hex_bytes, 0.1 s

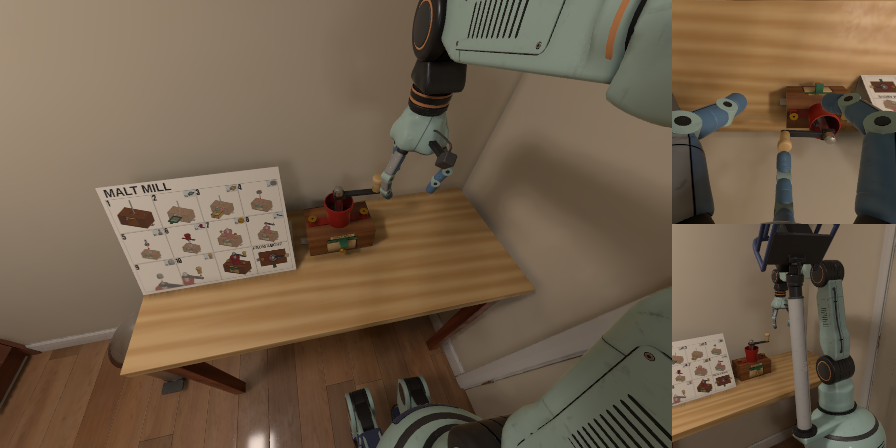R 139 331 383, -1 100 1, -95 -1 32, 84, tips 0 -50 147, 43 25 146, -43 25 147. Base. Camera 1458, 0 77 63, 100 0 0

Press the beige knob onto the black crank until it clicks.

80080080080080080067A800800800800800800800800800800800800
